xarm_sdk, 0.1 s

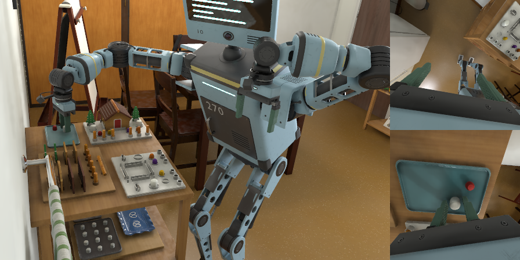R 558 -456 25, 0 1 -100, -3 -100 -1, 35. L 316 295 289, 0 0 -100, 0 -100 0, 110. Base. Camera 1170 905 740, -64 -64 -43, -73 68 8
right.set_servo_cartesian([558.2, -456.4, 25.4, -179.4, 0.2, -1.8])
right.set_gripper_position(270)
left.set_servo_cartesian([315.8, 294.8, 289.5, 180.0, 0.0, 0.0])
left.set_gripper_position(850)
base.move(0.0, 0.0, 0.0)

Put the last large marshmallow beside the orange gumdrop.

right.set_gripper_position(247)
base.move(-0.2, 0.0, 0.0)
